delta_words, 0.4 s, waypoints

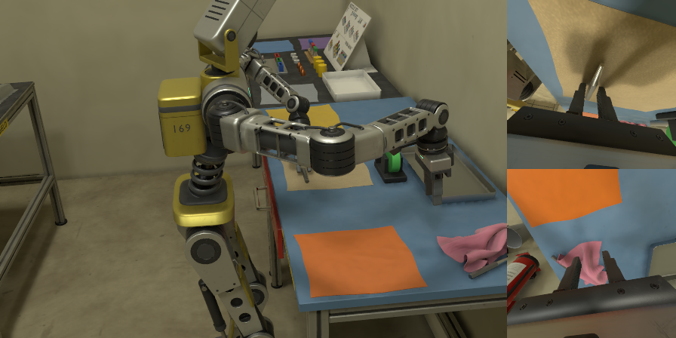R 388 692 1215, 10 99 1, -8 0 100, 40. L 111 815 1641, 3 79 -62, 100 0 5, 22. Base. Camera 1713, -3 44 90, 100 6 0

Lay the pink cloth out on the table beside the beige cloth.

L right 1 up 28 away 12 tipaway 1 open 4 B500500500
